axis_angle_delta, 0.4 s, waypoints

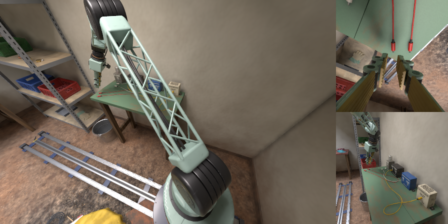R 1094 -96 99, 29 29 -91, -71 70 0, 24. Base. Camera 34 149 628, 47 -53 -70, -75 -66 0

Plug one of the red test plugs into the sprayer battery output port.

position: 0.0 -0.1 -3.1; rotation: -0.01 0.00 1.00 4.3
base: 0.0 0.0 0.0
